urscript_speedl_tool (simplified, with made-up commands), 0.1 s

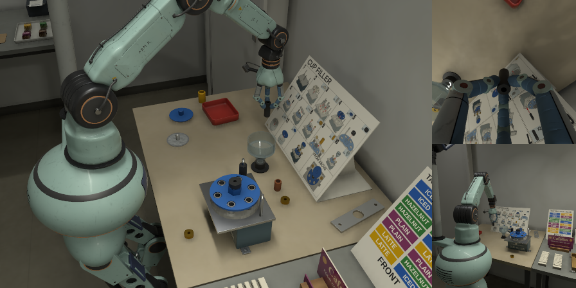R 167 796 1225, 0 100 0, 88 0 48, 16, tips 0 -16 145, 13 8 146, -15 8 146. Base. Camera 1727, -1 62 78, 100 2 0

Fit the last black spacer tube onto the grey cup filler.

speedl(in_tool([0.000, 0.001, -0.003, 0.00, 0.00, 0.00]), a=5)
rq_move(253)
set_thumb([0.000, 0.000, 0.000])
set_index([0.000, 0.000, 0.000])
set_middle([0.000, 0.000, 0.000])
set_base([-0.018, -0.142, 0.01])
